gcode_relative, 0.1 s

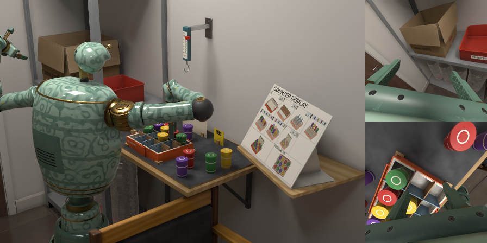R 368 -244 133, 0 1 -100, -85 -52 -1, 72. L 185 631 423, 82 41 -40, 16 -83 -53, 110. Base. Camera -1296 -1654 1033, 72 59 -36, 63 -78 -1

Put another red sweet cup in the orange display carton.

T1 G91 G1 X-7.5 Y-24.2 Z-1.4 A-0.2 B-0.1 C0.0 S71.6
